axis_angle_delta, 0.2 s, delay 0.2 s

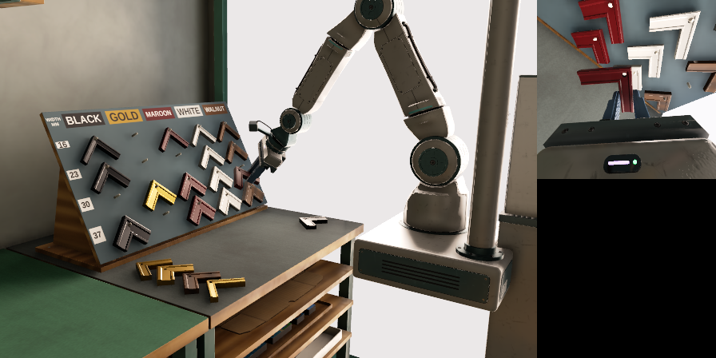R 591 21 158, 65 2 -76, 56 -69 46, 22. Camera -277 1203 449, 55 -81 -20, -82 -57 1

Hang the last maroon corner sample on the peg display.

position: 9.5 7.5 4.2; rotation: 0.03 -1.00 0.00 18.9; gripper: 0.0
